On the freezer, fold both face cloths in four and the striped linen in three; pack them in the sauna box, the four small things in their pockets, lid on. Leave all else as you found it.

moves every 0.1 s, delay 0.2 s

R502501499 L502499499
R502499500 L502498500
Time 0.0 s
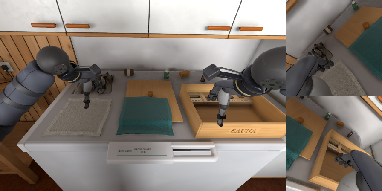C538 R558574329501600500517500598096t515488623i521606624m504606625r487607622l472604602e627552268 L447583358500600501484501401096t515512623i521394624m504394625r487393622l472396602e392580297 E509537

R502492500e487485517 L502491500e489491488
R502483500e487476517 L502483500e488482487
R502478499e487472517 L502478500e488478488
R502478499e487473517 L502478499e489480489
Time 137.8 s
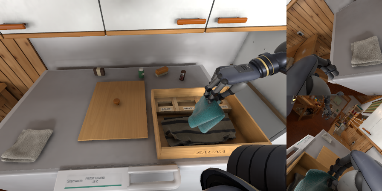C546 R554580324466594499406466496003t518540623i525558626m506557626r490543556l478542551e620572263 L363593268500600500545500411036t515478624i524427626m507428625r490460566l479460559e368553165 E473545

hold
hold
hold
hold
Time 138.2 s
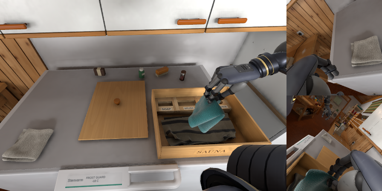C546 R554580324466594499406466496003t518540623i525558626m506557626r490543556l478542551e621572264 L363593269500600500545500411036t515478624i524427626m507428625r490460566l479460559e368554166 E473545

hold
hold
hold
hold
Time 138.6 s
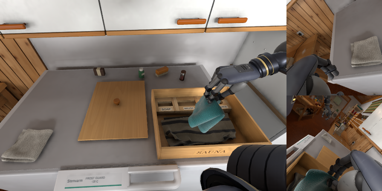C546 R554580324466594499406466496003t518540623i525558626m506557626r490543556l478542551e620572263 L363593268499600500545500411036t515478624i524427626m507428625r490460566l479460559e368554165 E473545

hold
hold
hold
hold
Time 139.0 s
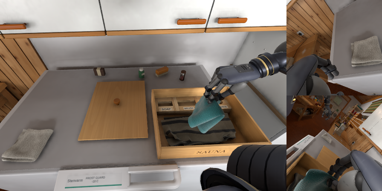C546 R554580324466594499406466496003t518540623i525558626m506557626r490543556l478542551e621572264 L363593268500600500545500411036t515478624i524427626m507428625r490460566l479460559e368554165 E473545

hold
hold
R497512500
R497525500
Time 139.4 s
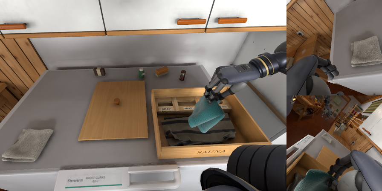C546 R554580324466594499406466496003t518540623i525558626m506557626r490543556l478542551e621572264 L363593269500600500545500411036t515478624i524427626m507428625r490460566l479460559e368554165 E473545

R498535500
R499541500
R501544501e498509489
R505543501500500499500
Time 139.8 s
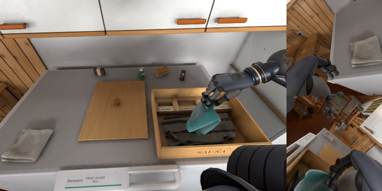C546 R554587324466594499406466496003t518540623i525558626m506557626r490543556l478542551e620573260 L363593268500600500545500411036t515478624i524427626m507428625r490460566l479460559e368554165 E473545

R514538502500500496500
R524533503501500494500
R530528502501500493500
R533525501500500493500
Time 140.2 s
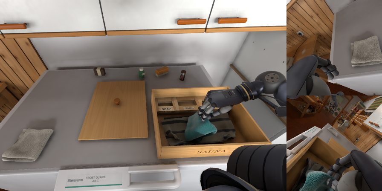C546 R556606324467595499406467496003t518540623i525558626m506557626r490543556l478542551e620575257 L363593269500600500545500411036t515478624i524427626m507428625r490460566l479460559e368554166 E473545

R533523501500500491500
R532521502500500490500t504541475e500499498
R530518501500500490500
R527516501501500490500
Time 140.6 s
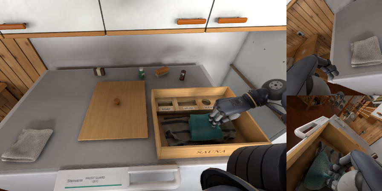C546 R572619325479598500402479496003t518539623i525557626m506556626r490543556l478542551e620574253 L363593268499600500545500411036t515478624i524427626m507428625r490460566l479460559e368554165 E473545

R522513501501500491500i494476489
R516509502500500493500
R508506502
Rt504543475m498477486
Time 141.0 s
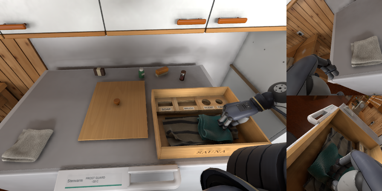C546 R586626325492600500400492496003t518538624i525556626m506556626r490543556l478542551e620573252 L363593268500600500545500411036t515478624i524427626m507428625r490460566l479460559e368554165 E473545

Ri494477488
Rt504543474
Rt504543474m498476485
Rt502535481i495482491m499482489r500500501l501499501
Rt499511494i498499497m500500496r500499504l500500503
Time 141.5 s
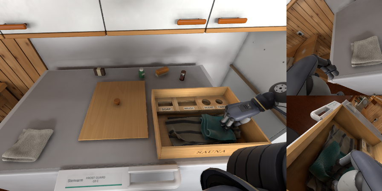C546 R589628326495600500400495496002t518538624i524556626m506556626r490543556l478542551e621572253 L363593269500600500545500411036t515478624i524427626m507428625r490460566l479460559e368554166 E473545

Rt498485500i501515499m501517499r500498508l501498507
Rt498478501i504519500m502520500r500498505l500498504
Rt498476501i503519501m501519501l500499502
Rt499488500i502513500m501512500r500500502l500500502
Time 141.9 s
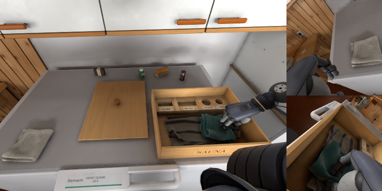C546 R588628326495600500400495496009t517537623i522561625m506561624r490542560l478541555e621572253 L363593269500600500545500411036t515478624i524427626m507428625r490460566l479460559e368554166 E473545

Rt500497500i501508500
R498500499t500501500m500503500
R499492500t500502500i500501500r500500502
R500482500m499498500l500499501
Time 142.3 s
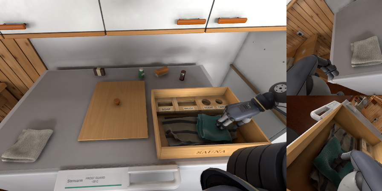C546 R588628326495600500400495496050t515516624i525581625m507580625r490541564l478540558e620572253 L363593268500600500545500411036t515478624i524427626m507428625r490460566l479460559e368554165 E473545

R499470500i499496500m500496500e500500501
R498460500i499495500m500496500
R490457501
R478460502
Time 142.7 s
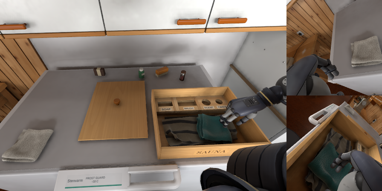C546 R589620325495600500400495496048t515517624i524581625m506579625r490541566l478539559e621572252 L363593268500600500545500411036t515478624i524427626m507428625r490460566l479460559e368554165 E473545

R464473502500500501500i500499500
R451489503e501499513
R445498503499500501500e500501519
R444500503499500502500
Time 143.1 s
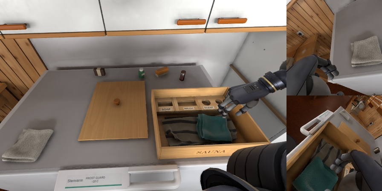C546 R578603326495600501400495496044t515517624i524577625m507577625r490541566l478539559e621569255 L363594268500600500545500411036t515478624i524427626m507428625r490460566l479460559e368553165 E473545

R444501504
R444501503500500502500
R444501502500500502500
R444501502501501502500
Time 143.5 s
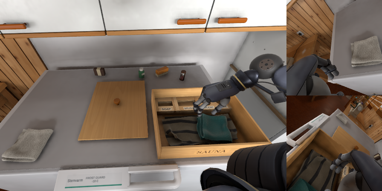C546 R554602327493600500400493496044t515518624i524577625m507577625r490541566l478539559e621567266 L363593269500600500545500411036t515478624i524427626m507428625r490460566l479460559e368554165 E473545

R443502501501501502500
R443502501500500502500
R443503501500500502500
R443503500500501502500
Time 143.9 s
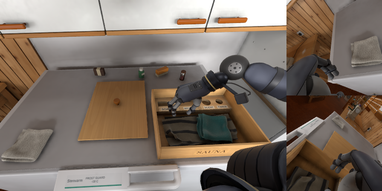C546 R530602327490600500401490496044t515518624i524576625m507577625r490541566l478539559e619561282 L363593268499600500545500411036t515478624i524427626m507428625r490460566l479460559e368554165 E473545

R444504499500501502500
R444504499
R444505498501500502500e472487536 Le497502506
R443505498e469484534
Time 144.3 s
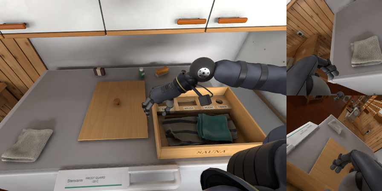C546 R509602327488599499401488496044t515518624i524576625m507577625r490541566l478539559e609555303 L363593268500600500545500411036t515478624i524427626m507428625r490460566l479460559e368554165 E473545

R443505497501501502500
R443506495500501502500
R443507495500501502500
R444508494501500502500
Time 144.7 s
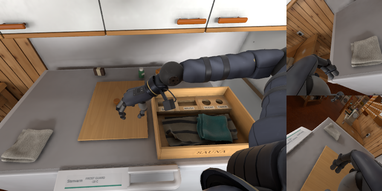C546 R482604325485599500401485496044t515518624i524576625m507577625r490541566l478539559e590548323 L363593268499600500545500411036t515478624i524427626m507428625r490460566l479460559e368554165 E473545

R444508494501500502500e461498518
R445508494500501502500e459499514
R445509494500501502500e461504511
R445509494501501502500e461507508
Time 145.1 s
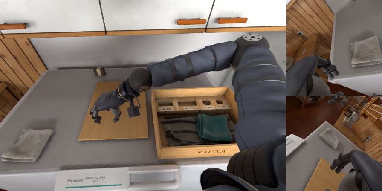C546 R458606322483598499402483496044t515518624i524576625m507577625r490541566l478539559e566546336 L363593268500600500545500411036t515478624i524427626m507428625r490460566l479460559e368554165 E473545

R445509494501501502500e461508505
R445509493501500502500e461509502
R445510493501500502500e461511499
R445510493500501502500e462508496
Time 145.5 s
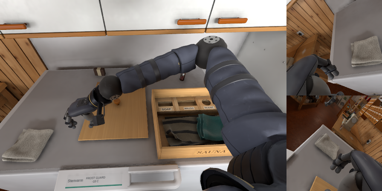C546 R434609318480598499402480497044t515518624i524576625m507577625r490541566l478539559e542549340 L363593268500600500545500411036t515478624i524427626m507428625r490460566l479460559e369554165 E473545

R445509494500501502500 Le498500505
R445509495501500502500
R445509495
R447510496
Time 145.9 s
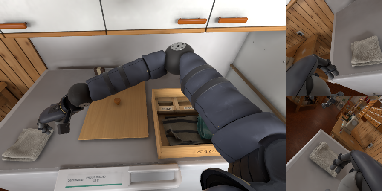C546 R411612314478598499402478497044t515518624i524576625m507577625r490541566l478539559e520553339 L364593269500600500545500411036t515478624i524427626m507428625r490460566l479460559e369555166 E473545

R455508500501501501500
R468507503
R483505506
hold
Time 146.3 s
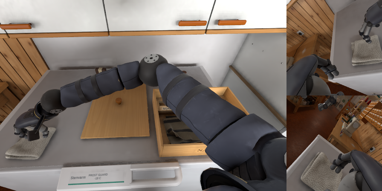C545 R394615313478597500403478497044t515518624i524576625m507577625r490541566l478539559e503558334 L365594271500600500545500411036t515478624i524427626m507428625r490460566l479460559e370555171 E473545

R500502506
hold
R496502501500500500500
R495508500500501500500
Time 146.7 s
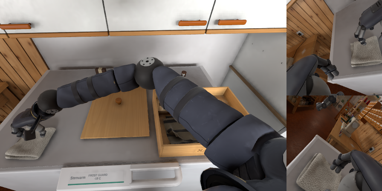C545 R390615314477597500403477498044t515518624i524576625m507577625r490541566l478539559e500560332 L366594272500600500545500411036t515478624i524427626m507428625r490460566l479460559e369555173 E473545

R495516500500502500500
R497524501500503500500e506506503
R499529503500503500500 Le502499497
R500528504500503500500
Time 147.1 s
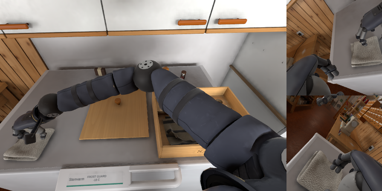C546 R389619313476597500403476500044t515518624i524576625m507577625r490541566l478539559e498561330 L365593271500600500545500411036t515478624i524427626m507428625r490460566l479460559e369554169 E473545

R500524506
R500520506499501500500
R499516505
R498510502
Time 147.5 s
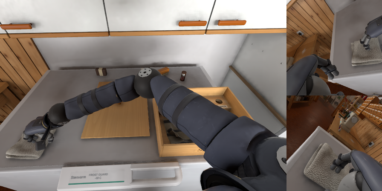C545 R391630316476597501403476503044t515518624i524576625m507577625r490541566l478539559e500568332 L366594272500600500545500411036t515478624i524427626m507428625r490460566l479460559e370555173 E473545

hold
hold
Rt500498500
Rt500500501i500499501m500499501
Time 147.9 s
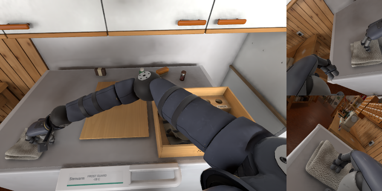C545 R390632315475597501403475504043t515519624i524577625m507577625r490541566l478539559e498570329 L365593272499600500545500411036t515478624i524427626m507428625r490460566l479460559e368554171 E473545

Rt501504500i500495500m500496500
Ri500495500m500495500
Rt501504500i500494500m500495500
Rt500503500i500495500m500495500
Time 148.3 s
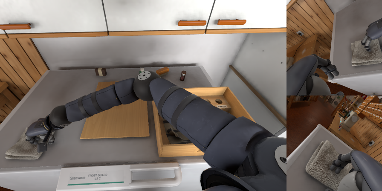C545 R390632315476597501403476504039t514520624i524574626m507575625r490541566l478539559e499570330 L365594272500600500545500411036t515478624i524427626m507428625r490460566l479460559e369555172 E473545

Ri500494500m500495500
Rt500503501i500493500m500495500
Ri500493500m500495500
R498504501t500504500i500493499m500495500
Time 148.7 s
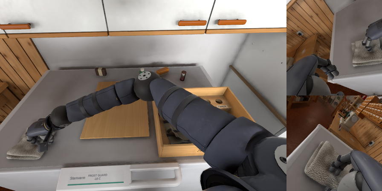C545 R390633315475597501403475504031t515523624i524569626m507569625r490541566l478539559e499570330 L366594272500600500545500411036t515478624i524427626m507428625r490460566l479460559e369555172 E473545

Rt500507499i500492499m500494499
Ri500492499m500494499
Rt500506500m499494500
Ri499493499m499495500
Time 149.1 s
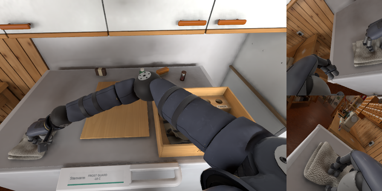C545 R390632315475597501403475504021t515528624i524562626m507565625r490541566l478539559e499570330 L365594272500600500545500411036t515478624i524427626m507428625r490460566l479460559e369555172 E473545

Rt500504500i499493500m500495500
Rt501506500m500494500
Rt501507499i499498499m500494499
Rt501508500m500497499
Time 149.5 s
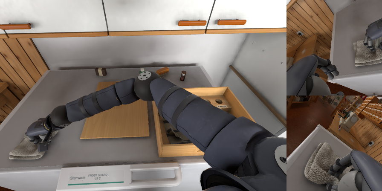C545 R390632315475597501403475504014t514531625i524558626m506561626r490541566l478539559e499570330 L365594272500600500545500411036t515478624i524427626m507428625r490460566l479460559e369555172 E473545

Rt501514496i498489497m499492497
Rt503530487i496480493m499484492r500500497l501501498
Rt506543475i494473488m498476487
Rt507545473i494473486m498476486r500500497l501501497
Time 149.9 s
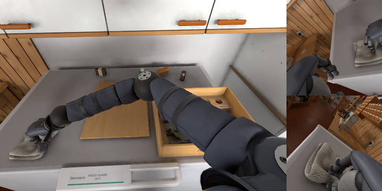C545 R390632315475597501403475504010t515534626i524558626m507560627r490541566l478539559e499570330 L365594272500600500545500411036t515478624i524427626m507428625r490460566l479460559e369555172 E473545

Ri494473487m497478487r500500497
Ri493474487l500500498
R498498502m498478487r499500497l500500498
R498488502i492473487m497477487l500500498
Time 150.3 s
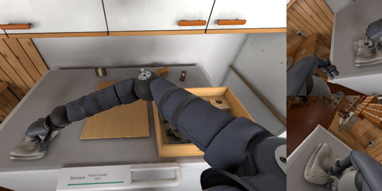C545 R390632315475597501403475504004t515536624i524554626m507556625r490541562l479540556e499570330 L365594272500600500545500411036t515478624i524427626m507428625r490460566l479460559e369555172 E473545

R499477501t506544474r500501497l500501498
R501467501l500501498
R505460501t506546473m497477487r500501498l500501498e514467511
R509456502i491474487r500501498l500501498e517463511 Le504499493
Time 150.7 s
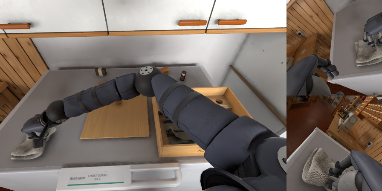C545 R390626315476597501403476504004t516536625i525553626m507556625r490541559l479540554e500567331 L365594272500600500545500411036t515478624i524427626m507428625r490460566l479460559e369555171 E473545

R512454502e519462510
R513453503r500501499
R518456503
R524458503500500500500
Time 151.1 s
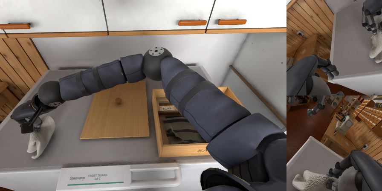C545 R396604316475597501403475504003t515535625i525552626m507555626r490542556l478542551e505553335 L365593272500600500545500411036t515478624i524427626m507428625r490460566l479460559e369554171 E473545

R531464504500499501500
R538471505e546476510
R544479505499499501500i491474487e552481509
R546485505499499502500m497477486e556487507
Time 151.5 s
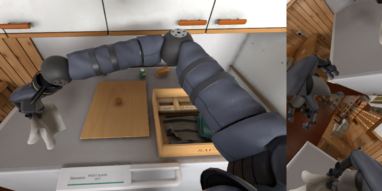C545 R408586317474597501403474503003t515535625i525552626m507555626r490543556l478542551e517543339 L365593272500600500545500411036t515478624i524427626m507428625r490460566l479460559e369554171 E473545

R548492505500499502500e558492504
R548496505500498502500e561496501
R549499505499498502500m497477486e564501497
R549499505499499502500e564503492
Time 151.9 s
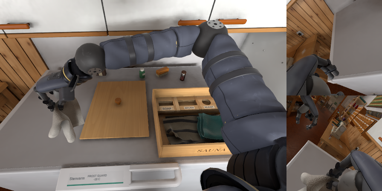C545 R429579318471596501404471502003t515535625i525552626m507555626r490543556l478542551e538539341 L365593271500600500545500411036t515478624i524427626m507428625r490460566l479460559e369554170 E473545

R549500504500499502500e566505487
R549500504500498502500e566507481
R548500504500498502500e566508475
R548499504500499502500
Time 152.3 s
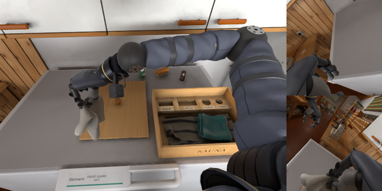C546 R449578319467594500406467501003t515535625i525552626m507555626r490543556l478542551e563541338 L365594271500600500545500411036t515478624i524427626m507428625r490460566l479460559e368554169 E473545

R548499503499499502500
R548500502499498502500
R547499502500498502500
R547499501
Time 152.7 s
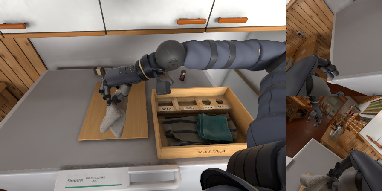C546 R471577320463593499407463500003t515535625i525552626m507555626r490543556l478542551e587546325 L364593269500600500545500411036t515478624i524427626m507428625r490460566l479460559e368554166 E473545

R546500501500499501500
R546500503500499502500
R547502505500499502500
R547505506499499501500
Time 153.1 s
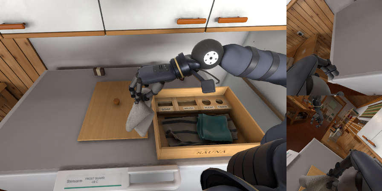C546 R496575321459591499409459497003t515535625i525552626m507555626r490543556l478542551e606553306 L363593268500600500545500411036t515478624i524427626m507428625r490460566l479460559e368554164 E473545

R547508507e520515446
R545511508
R537511508
R528510506
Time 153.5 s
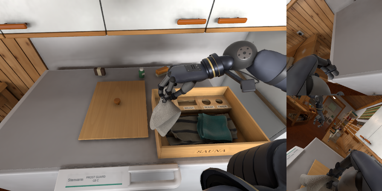C546 R517577323458591499409458497003t515535625i525552626m507555626r490543556l478542551e619558286 L363593269500600500545500411036t515478624i524427626m507428625r490460566l479460559e369554166 E473545

R515507504
R504503503
hold
hold
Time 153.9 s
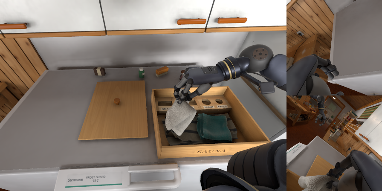C546 R528580325457591499410457497003t515535625i525552626m507555626r490543556l478542551e621561274 L364593269500600500545500411036t515478624i524427626m507428625r490460566l479460559e368554167 E473545

hold
hold
hold
R497501500
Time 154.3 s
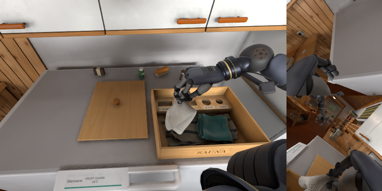C546 R528580324458591498409458497003t515535625i525552626m507555626r490543556l478542551e621560273 L363593268499600500545500411036t515478624i524427626m507428625r490460566l479460559e368554164 E473545

R497501501
hold
hold
hold
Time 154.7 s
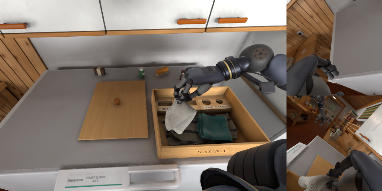C546 R528580324458591498409458497003t515535625i525552626m507555626r490543556l478542551e621561274 L363593268500600500545500411036t515478624i524427626m507428625r490460566l479460559e369554166 E473545

hold
hold
hold
hold
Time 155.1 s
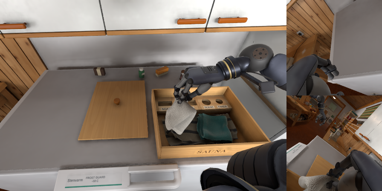C546 R528580324458591498409458497003t515535625i525552626m507555626r490543556l478542551e621560274 L363593269500600500545500411036t515478624i524427626m507428625r490460566l479460559e368554166 E473545

hold
hold
hold
hold
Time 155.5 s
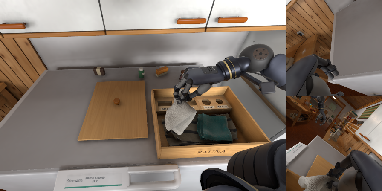C546 R528580324458591498409458497003t515535625i525552626m507555626r490543556l478542551e621560273 L363593268500600500545500411036t515478624i524427626m507428625r490460566l479460559e368554165 E473545

hold
hold
hold
hold
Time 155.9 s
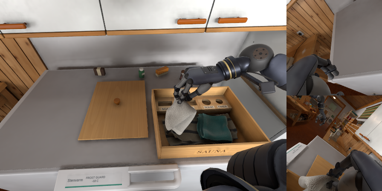C546 R528580324458591498409458497003t515535625i525552626m507555626r490543556l478542551e621561274 L363593269500600500545500411036t515478624i524427626m507428625r490460566l479460559e368554166 E473545

hold
hold
hold
hold
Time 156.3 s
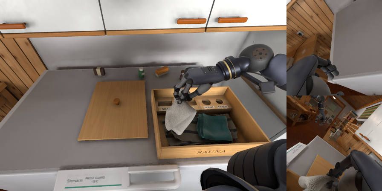C546 R528580324458591498409458497003t515535625i525552626m507555626r490543556l478542551e621560274 L363593268500600500545500411036t515478624i524427626m507428625r490460566l479460559e368554165 E473545

hold
hold
hold
hold
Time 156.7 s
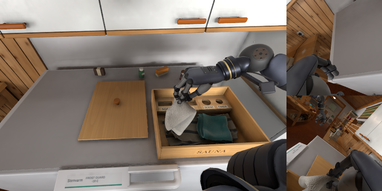C546 R528580324458591498409458497003t515535625i525552626m507555626r490543556l478542551e621560274 L363593268500600500545500411036t515478624i524427626m507428625r490460566l479460559e368554165 E473545

hold
R498513501
R497526500
R497536500500499500500
